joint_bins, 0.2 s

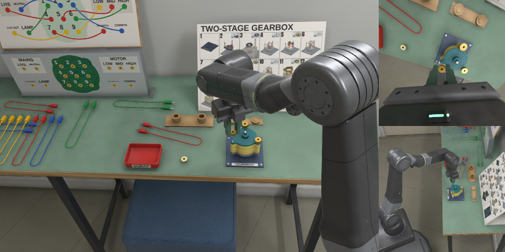R joints -17 31 81 0 68 -166, 554 82 123, 0 0 -100, 5 -100 0, 19. Torso joints 405. Base. Camera -88 352 861, 68 -15 -71, -29 -95 -8

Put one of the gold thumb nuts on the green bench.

133 126 131 128 127 177 1 128 128 128 128
